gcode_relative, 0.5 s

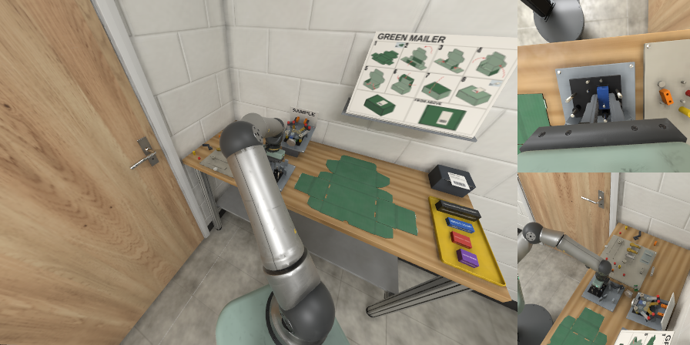R 574 -152 39, -9 11 -99, 76 65 0, 19. Base. Head -21 44. Camera 10 121 626, 67 -26 -69, -36 -93 0

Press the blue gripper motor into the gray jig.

G91 G1 X0.6 Y0.4 Z3.8 A-2.3 B-1.8 C0.0 S0.0
